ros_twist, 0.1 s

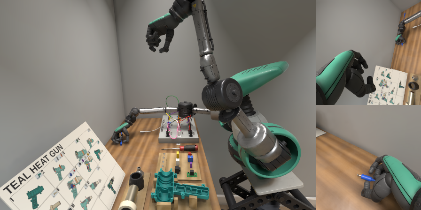R 757 -172 1, -13 48 -87, 97 24 -1, 12, tips 17 28 106, 18 66 107, 7 43 75, -10 40 66, -22 39 60. L 482 135 533, 34 20 -92, -72 68 -12, 13, tips 17 -27 107, 17 -66 107, 6 -44 75, -10 -40 66, -21 -39 59. Base. Camera 412 848 536, 10 -96 -27, -99 -9 -5

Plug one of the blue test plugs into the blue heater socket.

right_twist: {linear: {x: 0.000, y: -0.003, z: -0.013}, angular: {x: 0.00, y: 0.00, z: 0.00}}
right_gripper: {position: 0.013}
right_thumb: {thumb_x: 0.000, thumb_y: 0.000, thumb_z: 0.000}
right_index: {index_x: 0.000, index_y: 0.000, index_z: 0.000}
right_middle: {middle_x: 0.000, middle_y: 0.000, middle_z: 0.000}
right_ring: {ring_x: 0.000, ring_y: 0.000, ring_z: 0.000}
right_little: {little_x: 0.000, little_y: 0.000, little_z: 0.000}
left_twist: {linear: {x: 0.000, y: 0.000, z: 0.000}, angular: {x: 0.00, y: 0.00, z: 0.00}}
left_gripper: {position: 0.013}
left_thumb: {thumb_x: 0.000, thumb_y: 0.000, thumb_z: 0.000}
left_index: {index_x: 0.000, index_y: 0.000, index_z: 0.000}
left_middle: {middle_x: 0.000, middle_y: 0.000, middle_z: 0.000}
left_ring: {ring_x: 0.000, ring_y: 0.000, ring_z: 0.000}
left_little: {little_x: 0.000, little_y: 0.000, little_z: 0.000}
cmd_vel: {linear: {x: 0.000, y: 0.000}, angular: {z: 0.00}}
